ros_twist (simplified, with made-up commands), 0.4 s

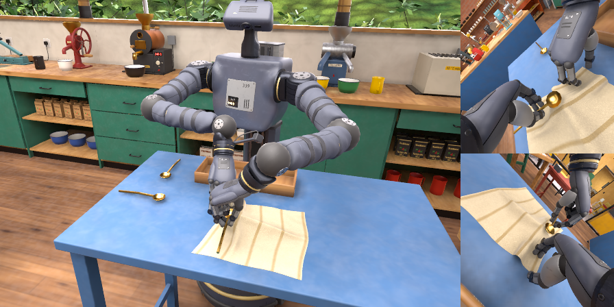R 507 180 15, -2 -1 -100, 87 50 -2, 37, tips 15 21 125, 24 73 125, 7 73 125, -10 40 66, -22 39 60. L 629 248 49, 0 0 -100, -24 97 0, 3, tips 16 -38 125, 24 -57 125, 7 -55 125, -10 -42 56, -22 -42 51. Base. Camera 1194 577 533, -79 -45 -42, -51 86 2

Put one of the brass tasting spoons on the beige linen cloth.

right_twist: {linear: {x: -0.014, y: -0.010, z: 0.001}, angular: {x: 0.00, y: 0.00, z: 0.00}}
right_gripper: {position: 0.036}
right_thumb: {thumb_x: 0.000, thumb_y: 0.000, thumb_z: 0.000}
right_index: {index_x: 0.000, index_y: 0.000, index_z: 0.000}
right_middle: {middle_x: -0.002, middle_y: 0.000, middle_z: -0.001}
right_ring: {ring_x: 0.000, ring_y: 0.000, ring_z: 0.000}
right_little: {little_x: 0.000, little_y: 0.000, little_z: 0.000}
left_twist: {linear: {x: -0.002, y: 0.024, z: -0.009}, angular: {x: 0.00, y: 0.00, z: 0.72}}
left_gripper: {position: 0.000}
left_thumb: {thumb_x: -0.003, thumb_y: -0.002, thumb_z: 0.000}
left_index: {index_x: 0.000, index_y: 0.000, index_z: 0.000}
left_middle: {middle_x: -0.002, middle_y: -0.003, middle_z: 0.002}
left_ring: {ring_x: 0.000, ring_y: 0.000, ring_z: 0.000}
left_little: {little_x: 0.000, little_y: 0.000, little_z: 0.000}
cmd_vel: {linear: {x: 0.000, y: 0.000}, angular: {z: 0.000}}
